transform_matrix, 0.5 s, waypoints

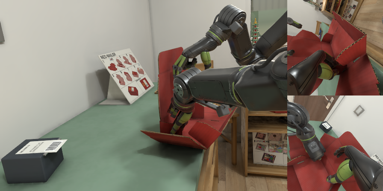R 454 24 972, 15 -1 -99, 93 34 14, 75, tips 15 2 125, 24 92 125, 6 92 125, -10 40 66, -22 39 59. L 502 109 826, 50 -5 -86, 10 99 0, 0, tips 13 -40 124, 25 -52 125, 4 -52 124, -10 -43 56, -22 -42 51. Base. Camera 327 803 1132, 35 -90 -25, -94 -34 -10
right matrix: -0.335 0.930 0.152 0.454 0.940 0.340 -0.006 0.024 -0.057 0.140 -0.988 0.972; gripper: 0.075; thumb: 0.015 0.002 0.125; index: 0.024 0.092 0.125; middle: 0.006 0.092 0.125; ring: -0.010 0.040 0.066; little: -0.022 0.039 0.059
left matrix: -0.861 0.100 0.499 0.502 0.086 0.995 -0.051 0.109 -0.502 -0.001 -0.865 0.826; gripper: 0.000; thumb: 0.013 -0.040 0.124; index: 0.025 -0.052 0.125; middle: 0.004 -0.052 0.124; ring: -0.010 -0.043 0.056; little: -0.022 -0.042 0.051
base: 0.000 0.000 0.000

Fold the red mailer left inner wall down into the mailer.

right matrix: -0.091 0.985 0.145 0.473 0.996 0.092 0.003 0.097 -0.011 0.145 -0.989 0.969; thumb: 0.014 0.002 0.125; index: 0.023 0.091 0.126; little: -0.021 0.039 0.059
left matrix: -0.868 0.104 0.486 0.501 0.094 0.995 -0.043 0.111 -0.487 0.008 -0.873 0.815; thumb: 0.019 -0.071 0.109; index: 0.020 -0.037 0.118; middle: 0.005 -0.041 0.118; ring: -0.011 -0.042 0.056; little: -0.022 -0.042 0.050
